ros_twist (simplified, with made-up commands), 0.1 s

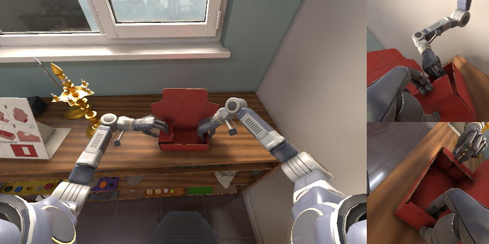R 500 -115 36, 0 -6 -100, 0 100 -6, 3, tips 13 34 123, 22 52 125, 5 52 124, -10 43 56, -22 41 52. L 500 107 79, 7 -64 -77, -8 76 -64, 42, tips 15 -18 124, 24 -74 125, 6 -76 125, -10 -40 66, -22 -39 60. Base. Head 0 50. Camera 110 0 632, 64 0 -77, 0 -100 0

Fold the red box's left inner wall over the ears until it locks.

right_twist: {linear: {x: 0.000, y: 0.000, z: 0.000}, angular: {x: 0.00, y: 0.00, z: 0.00}}
right_gripper: {position: 0.000}
right_thumb: {thumb_x: 0.000, thumb_y: 0.000, thumb_z: 0.000}
right_index: {index_x: 0.000, index_y: 0.000, index_z: 0.000}
right_middle: {middle_x: 0.000, middle_y: 0.000, middle_z: 0.000}
right_ring: {ring_x: 0.000, ring_y: 0.000, ring_z: 0.000}
right_little: {little_x: 0.000, little_y: 0.000, little_z: 0.000}
left_twist: {linear: {x: 0.003, y: -0.018, z: -0.025}, angular: {x: 0.70, y: 0.04, z: -0.07}}
left_gripper: {position: 0.041}
left_thumb: {thumb_x: 0.000, thumb_y: 0.000, thumb_z: 0.000}
left_index: {index_x: 0.000, index_y: 0.000, index_z: 0.000}
left_middle: {middle_x: 0.000, middle_y: 0.000, middle_z: 0.000}
left_ring: {ring_x: 0.000, ring_y: 0.000, ring_z: 0.000}
left_little: {little_x: 0.000, little_y: 0.000, little_z: 0.000}
cmd_vel: {linear: {x: 0.000, y: 0.000}, angular: {z: 0.00}}
head: {pan: 0.00, tilt: 0.00}
